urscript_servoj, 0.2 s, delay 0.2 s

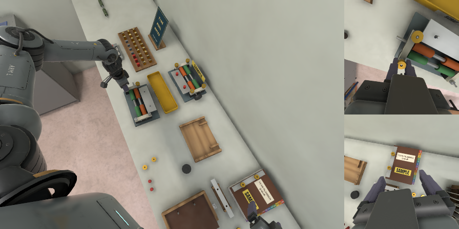R joints -34 -7 23 135 -43 -61 24, 331 -300 201, 57 0 -82, 0 -100 0, 94. L joints 61 68 -104 72 -48 1 85, 386 562 80, 0 0 -100, -19 -98 0, 22. Torso joints 595. Base. Head 42 69. Camera 202 37 903, 27 24 -93, 66 -75 0
servoj([-0.5868, -0.1148, 0.4098, 2.3620, -0.7520, -1.0653, 0.4238]) # right
rq_move(0) # right
servoj([1.0690, 1.1841, -1.8202, 1.2635, -0.8291, 0.0255, 1.4904]) # left
rq_move(195) # left
set_torso([0.595])
set_base([0.000, 0.000, 0.0000])
set_head([0.7249, 1.2000])

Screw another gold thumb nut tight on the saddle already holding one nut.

servoj([-0.5875, -0.1147, 0.4100, 2.3621, -0.7510, -1.0648, 0.4228]) # right
servoj([1.1709, 1.1689, -1.9877, 1.2730, -0.7670, 0.0595, 0.6622]) # left
rq_move(254) # left
set_base([0.000, 0.000, -0.0002])
